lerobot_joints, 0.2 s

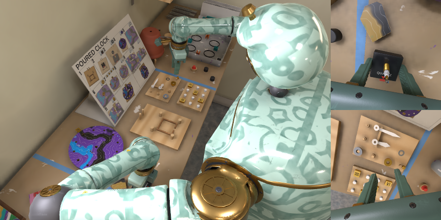R joints 77 60 -78 96 112 -104 23, 484 -360 121, -1 -1 -100, 70 -71 0, 36. L joints 83 35 -117 127 82 -84 132, 303 132 19, 1 0 -100, 13 -99 0, 55. Torso joints 336. Base. Camera 79 463 867, 31 -59 -75, -84 -54 9
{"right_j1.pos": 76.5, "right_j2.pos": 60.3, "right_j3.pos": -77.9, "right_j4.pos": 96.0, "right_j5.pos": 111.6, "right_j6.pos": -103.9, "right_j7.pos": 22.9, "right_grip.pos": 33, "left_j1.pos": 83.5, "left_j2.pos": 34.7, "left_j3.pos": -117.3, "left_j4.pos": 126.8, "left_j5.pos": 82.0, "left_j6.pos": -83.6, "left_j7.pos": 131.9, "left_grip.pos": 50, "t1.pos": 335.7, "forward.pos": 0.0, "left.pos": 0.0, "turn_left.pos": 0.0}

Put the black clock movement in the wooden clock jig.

{"right_j1.pos": 76.5, "right_j2.pos": 60.3, "right_j3.pos": -77.9, "right_j4.pos": 96.0, "right_j5.pos": 111.6, "right_j6.pos": -103.9, "right_j7.pos": 22.9, "right_grip.pos": 33, "left_j1.pos": 85.3, "left_j2.pos": 35.1, "left_j3.pos": -116.9, "left_j4.pos": 128.5, "left_j5.pos": 84.0, "left_j6.pos": -84.5, "left_j7.pos": 132.6, "left_grip.pos": 41, "t1.pos": 335.7, "forward.pos": 0.0, "left.pos": 0.0, "turn_left.pos": 0.0}
